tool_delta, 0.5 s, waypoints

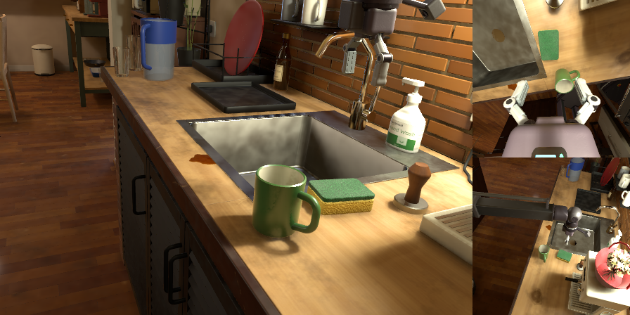R 192 104 569, 4 100 1, 25 0 -97, 70. Camera 318, 3 39 92, 100 -8 0

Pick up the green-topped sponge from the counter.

R495500619
